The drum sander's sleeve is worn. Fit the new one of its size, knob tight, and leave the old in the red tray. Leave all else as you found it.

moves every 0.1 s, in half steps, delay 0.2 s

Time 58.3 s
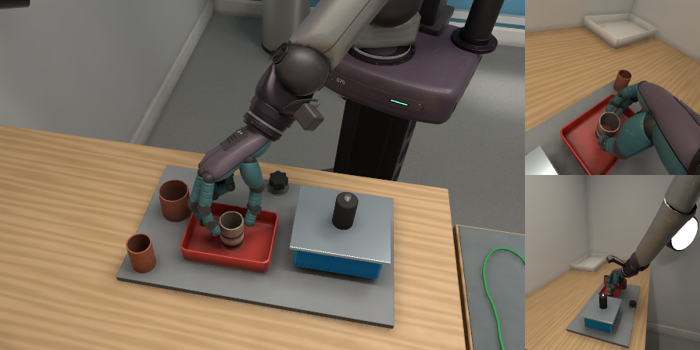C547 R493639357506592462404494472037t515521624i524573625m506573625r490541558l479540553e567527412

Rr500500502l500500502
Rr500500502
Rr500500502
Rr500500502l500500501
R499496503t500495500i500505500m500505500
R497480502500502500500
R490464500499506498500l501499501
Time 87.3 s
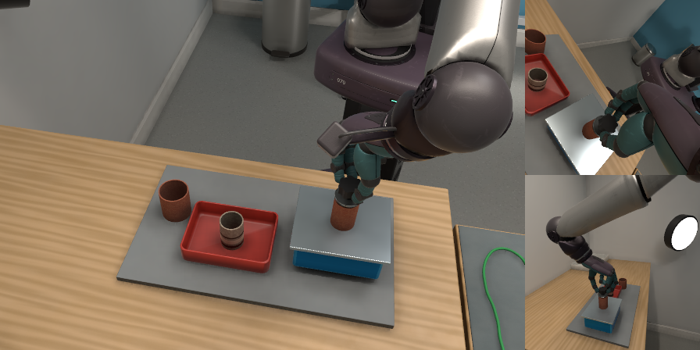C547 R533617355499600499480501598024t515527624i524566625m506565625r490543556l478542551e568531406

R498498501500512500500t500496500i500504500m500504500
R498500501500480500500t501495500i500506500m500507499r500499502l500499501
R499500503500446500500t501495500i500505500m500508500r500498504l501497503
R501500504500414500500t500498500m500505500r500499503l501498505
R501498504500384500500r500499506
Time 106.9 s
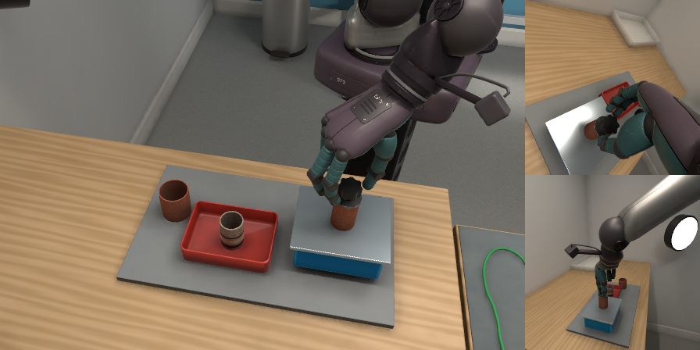C547 R532617355501600501411501454038t515520625i524573625m506573625r490540566l479539559e564516441

R499498503497418499500e477496533
R497496502497428499500
R496496501497434499500
R496496501498438501500
R496498501498440501500e472502505
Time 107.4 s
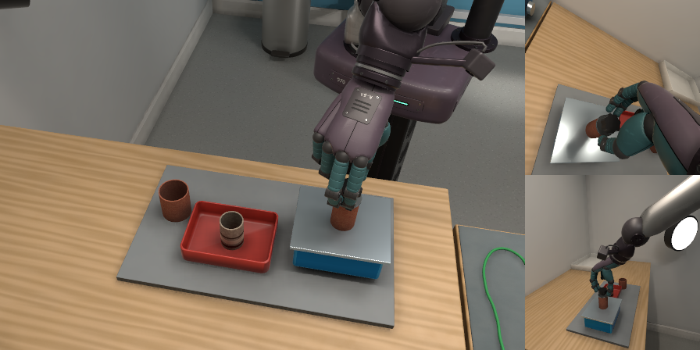C547 R533618355501600501452502412038t515520625i524573625m506573625r490540566l479539559e560514450

R497498499498440501500
R498498501497434499500
R498496501497424499500e447504493
R500496500497418499500
R500496500497408499500
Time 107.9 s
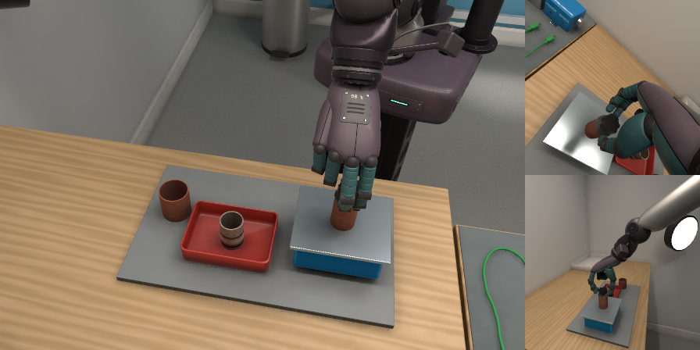C547 R533618355501600502491502400038t515520625i524573625m506573625r490540566l479539559e555514451

R500496500497390499500
R498496501499370498500
R498498501498356497500
R497498502499350498500
R497500502499348498500
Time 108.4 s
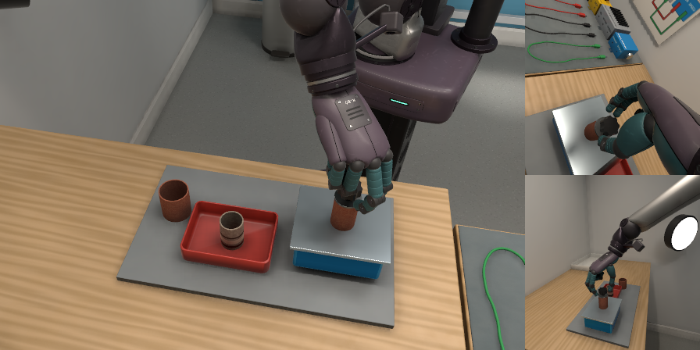C547 R533617355499600501556501417038t515520625i524573625m506573625r490540566l479539559e541517447

R496500505500348500500
R496502505502348499500
R498502504503348501500
R497502502503348501500
R498502501502354503500t500506500i500491500m500490500
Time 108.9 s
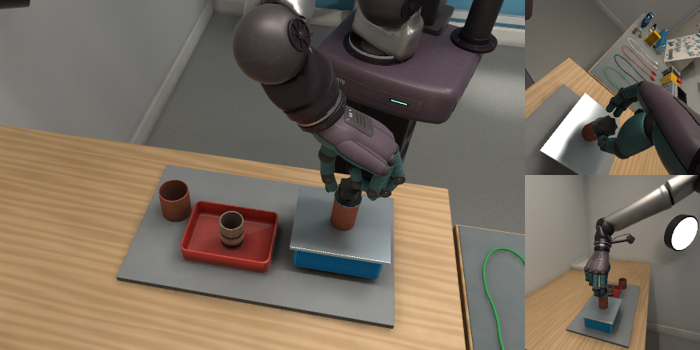C547 R533617355500600499600500502038t515520625i524573625m506573625r490540566l479539559e520528432

R498500501502366503500i500489500m500489500
R498500501502388503500t500506500i500493500m500495500
R498500501502420503500t499501500i500495500m500496500
R498500501501448502500t499506498i499498499m500498499
Rt500512497i499495498m500495498r500500497l500500498
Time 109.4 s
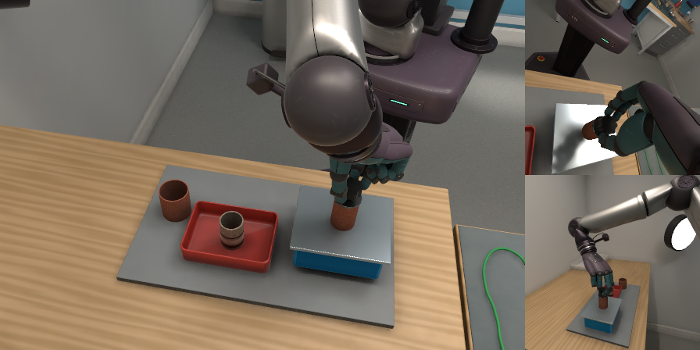C547 R533617355500600499562500579026t516524625i524566626m506566626r490540566l479539559e516539416

R498500501501488502500t501516496i499493498m500493497
Rt501514496i499492498r500500497l501500497
Ri499491498r500500497
R498498504r500500497l501501498
Rr500500497l500500498
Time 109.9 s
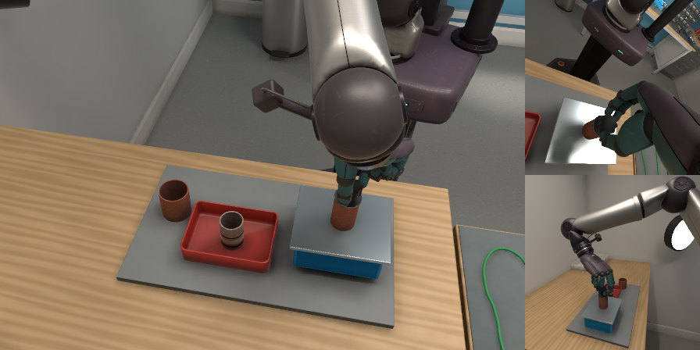C547 R533617355500600500548500588024t516527624i524566626m507565625r490540563l479539557e517541412

R498498504500502500500r500500497l500500498
R498498504500510500500
R498498504500524500500t501514497r500501497l500501498
R498498504498550501500
R498498504498580501500
R499500503498610501500r500501499l500501498
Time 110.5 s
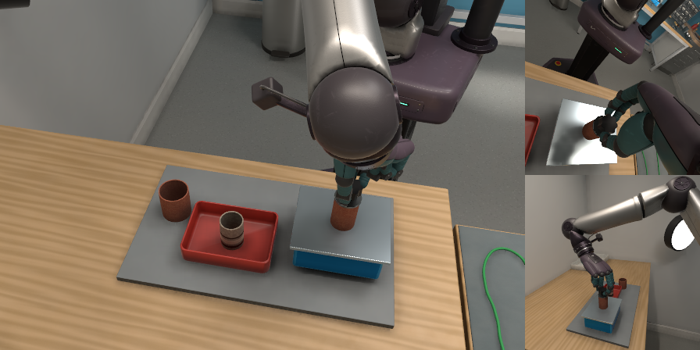C547 R533617355500600501551500586024t515526624i524566625m507564625r490540559l479540554e517540413

R499498503500632500500
R499498503499646498500
R499498503499650498500t505515497i499493498r499501499
R498498504499654498500
R499498503499654498500
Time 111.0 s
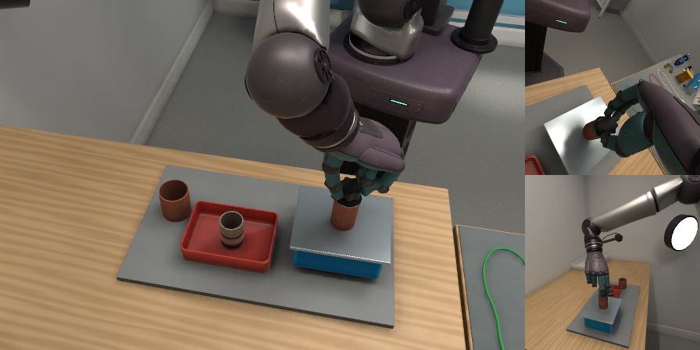C547 R533617355499600501596501526024t513526624i524565625m507564625r490541557l478541551e516534423

R498500504499654498500
R499500506499654498500
R499500506499654498500t506516496r500501500
R501500504499648498500
R501500504499630498500
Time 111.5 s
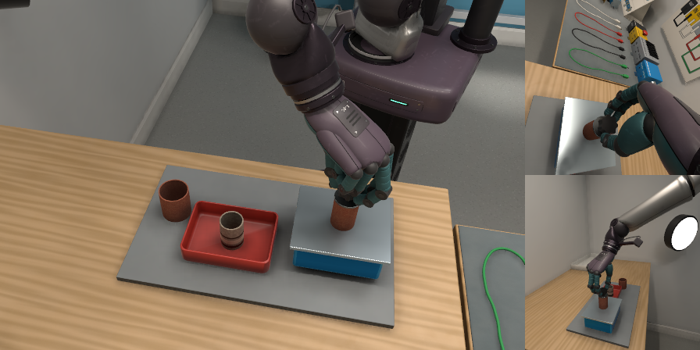C547 R532617355500600501574501433024t513526625i524565625m507564625r490542556l478541551e529521441

R502500506498612501500
R502500506498598501500t507515496
R503500505498584501500
R505498504497574499500
R505498504497566499500e546496507
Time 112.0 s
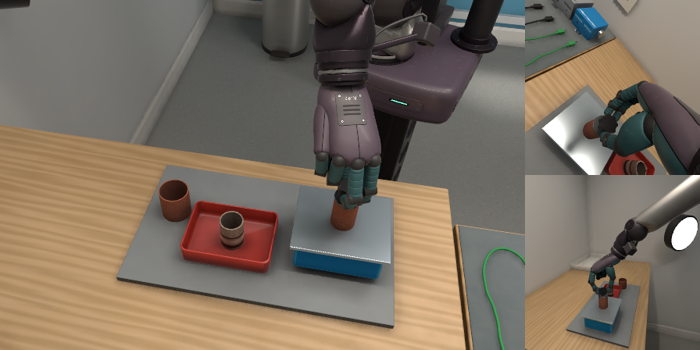C547 R532617355500600501504501400023t515527624i524566625m507565625r490543556l478541551e549515450

R507498503497562499500i498491497m499493497
R507500503500560500500
R507500503500564500500e530500494
R506498501500568500500
R506498501498572501500
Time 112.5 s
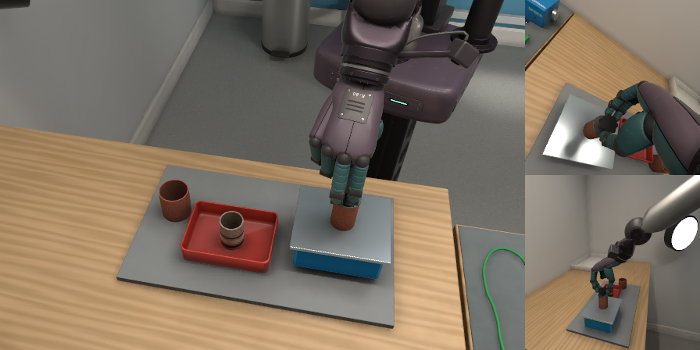C547 R532617355501600501462501408023t515527624i524566625m506565625r490543556l478541551e557514451

R503498501498576501500
R503498501498592501500
R504498499498614501500e531512432
R504498499499634503500
R504498499499646503500
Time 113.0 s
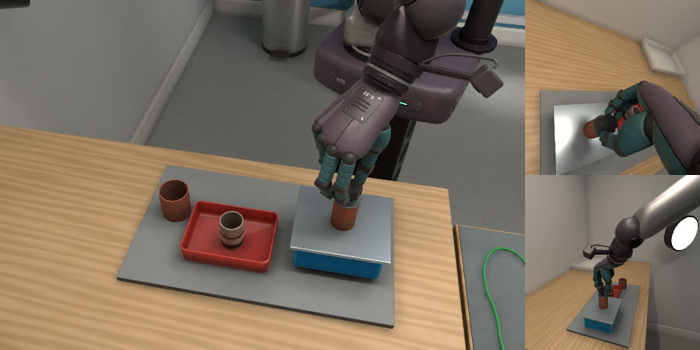C547 R532617356502600501422502437023t516527624i524567625m506565625r490543556l478541551e561514448

R503498498499642503500
R503498498499630503500
R503498498501610502500
R502498499501592502500
R502498499500576500500
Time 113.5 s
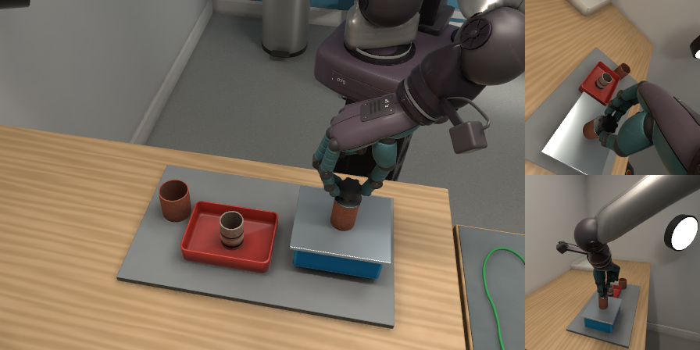C547 R532617356500600499402501521023t516527624i523566625m506564625r490543556l478541551e567519430

R502498499500562500500
R500498500500544500500
hold
R500498500
hold
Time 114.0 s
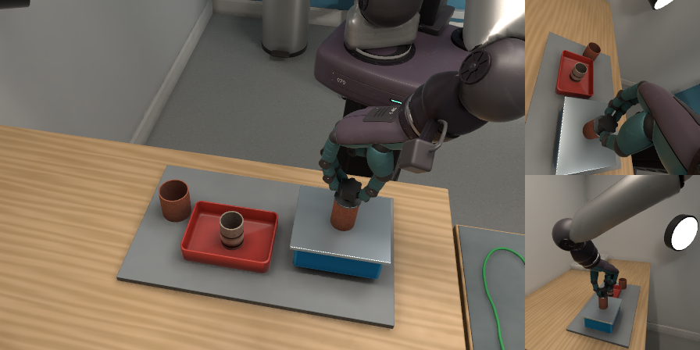C547 R532618355500600500421500561023t515527624i524566625m506564625r490543556l478541551e570524418

hold
R500498500497512499500
R500498500497524499500t505519495i498488497m500491497
R500498500498540501500t505520494i498487496
R500498500500550500500m500490496
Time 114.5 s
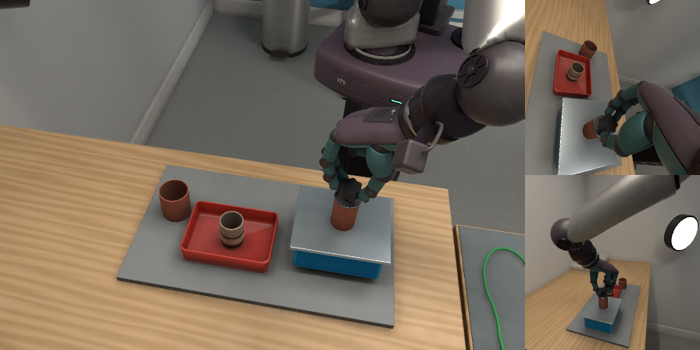C547 R533618355500600500424500565023t515527624i524566625m506564625r490543556l478541551e570525417

R500498500500554500500t506520494
R498498501500554500500
R498498501500550500500
R498498501500542500500t509520494
R498498501499530498500
